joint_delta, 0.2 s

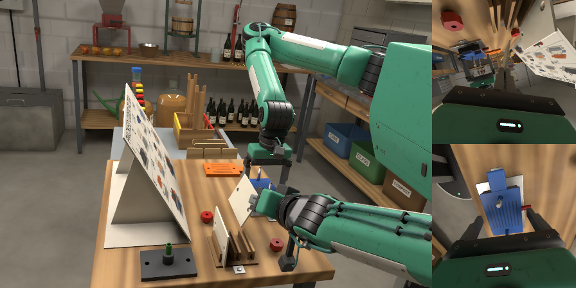R joints 99 43 -120 132 -101 68 -4, 397 -168 57, -1 0 -100, 100 7 -1, 100. L joints 95 46 -124 124 124 7 106, 480 24 129, 23 -89 -38, 91 6 42, 3. Torso joints 662. Camera 708 642 529, -18 -90 -39, -98 15 10

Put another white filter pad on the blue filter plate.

R542511525516556524487500 L563388387554604732288497
